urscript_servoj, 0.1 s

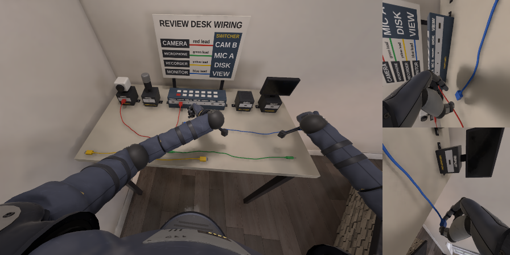R joints 28 54 -32 96 7 -71 13, 581 -499 911, 3 -70 -71, 100 4 0, 7, tips 15 31 124, 15 61 126, 7 45 63, -10 43 56, -22 42 51. L joints 45 3 -61 82 -17 -102 25, 590 73 897, 9 70 -71, -99 13 0, 18, tips 15 -23 124, 16 -69 125, 7 -43 74, -10 -40 66, -22 -39 59. Torso joints 723. Camera 125 8 1428, 61 7 -79, 11 -99 0
servoj([0.4852, 0.9359, -0.5670, 1.6709, 0.1206, -1.2417, 0.2287]) # right
rq_move(237) # right
set_thumb([0.015, 0.031, 0.124]) # right
set_index([0.015, 0.061, 0.126]) # right
set_middle([0.007, 0.045, 0.063]) # right
set_ring([-0.010, 0.043, 0.056]) # right
set_little([-0.022, 0.042, 0.051]) # right
servoj([0.7826, 0.0473, -1.0611, 1.4252, -0.2894, -1.7847, 0.4355]) # left
rq_move(208) # left
set_thumb([0.015, -0.023, 0.124]) # left
set_index([0.016, -0.069, 0.125]) # left
set_middle([0.007, -0.043, 0.074]) # left
set_ring([-0.010, -0.040, 0.066]) # left
set_little([-0.022, -0.039, 0.059]) # left
set_torso([0.723])

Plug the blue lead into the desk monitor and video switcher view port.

rq_move(255) # right
set_thumb([0.016, 0.043, 0.121]) # right
set_index([0.018, 0.049, 0.122]) # right
set_little([-0.021, 0.041, 0.051]) # right
servoj([0.7475, 0.1067, -1.0822, 1.4801, -0.2749, -1.6998, 0.4093]) # left
rq_move(225) # left
set_thumb([0.015, -0.029, 0.123]) # left
set_index([0.016, -0.062, 0.124]) # left
set_middle([0.007, -0.043, 0.073]) # left
set_ring([-0.010, -0.040, 0.065]) # left
set_little([-0.022, -0.039, 0.058]) # left
